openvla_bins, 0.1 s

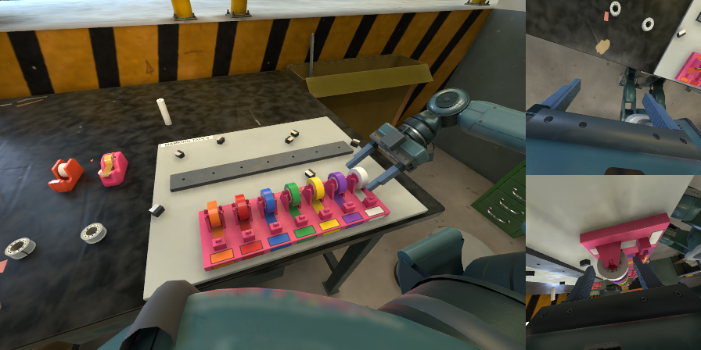R 236 -1 484, -68 65 35, 30 67 -68, 67. L -409 50 98, 0 71 70, 93 -26 26, 110. Base. Head -22 45. Camera 417, 0 -71 -70

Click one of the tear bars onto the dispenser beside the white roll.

128 115 117 130 130 126 86 128 128 128 128 128 128 255 128 128 128 128 128
